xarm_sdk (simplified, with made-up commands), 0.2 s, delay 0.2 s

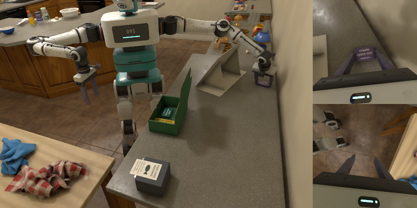R 371 -251 152, 0 0 -100, 91 -41 0, 73. L 200 842 21, -31 34 -89, 74 67 0, 79. Base. Camera 1354 64 781, -81 3 -59, 9 99 -7
right.set_servo_cartesian([370.7, -251.2, 152.3, 179.7, 0.0, 65.5])
right.set_gripper_position(487)
left.set_servo_cartesian([200.3, 841.7, 21.1, 180.0, -27.2, 132.0])
left.set_gripper_position(527)
base.move(0.0, 0.0, 0.0)

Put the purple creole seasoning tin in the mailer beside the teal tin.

right.set_servo_cartesian([370.8, -250.9, 152.3, 179.7, 0.1, 65.5])
left.set_servo_cartesian([215.7, 811.3, 83.7, 179.7, -25.6, 125.2])
left.set_gripper_position(495)
base.move(0.0, -0.1, 0.0)
